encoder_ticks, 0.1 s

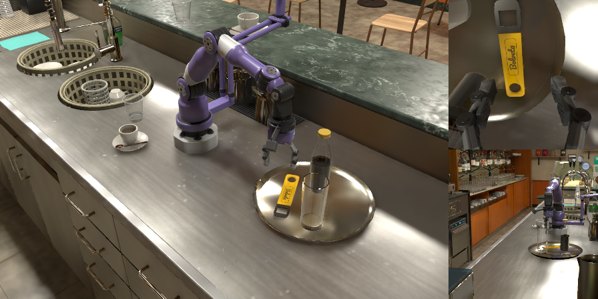R joints 3 32 78 -1 70 58, 385 -20 122, 0 0 -100, -87 -50 -1, 58. Camera 998 -745 820, -62 54 -57, 67 74 -3
2085,2407,2938,2040,2845,2703,58

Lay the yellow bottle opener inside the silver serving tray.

2110,2372,2915,2041,2907,2677,58
